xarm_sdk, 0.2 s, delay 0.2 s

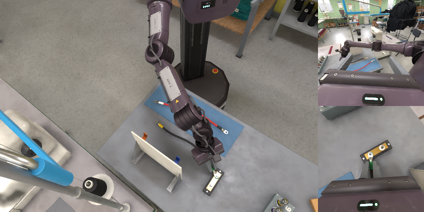R 773 -213 34, 47 12 -88, 24 -97 0, 10. L 320 10 425, 28 -91 -29, -96 -26 -11, 110. Base. Camera 947 -381 965, -47 3 -88, 23 97 -9
right.set_servo_cartesian([772.8, -213.0, 34.3, -179.9, -28.8, 13.7])
right.set_gripper_position(75)
left.set_servo_cartesian([319.6, 9.6, 424.7, -159.2, -71.9, -94.5])
left.set_gripper_position(850)
base.move(0.0, 0.0, 0.0)

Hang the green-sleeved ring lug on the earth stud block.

right.set_servo_cartesian([772.9, -212.8, 34.3, -179.9, -28.6, 13.7])
right.set_gripper_position(167)
left.set_servo_cartesian([319.5, 9.4, 424.8, -159.3, -71.9, -94.4])
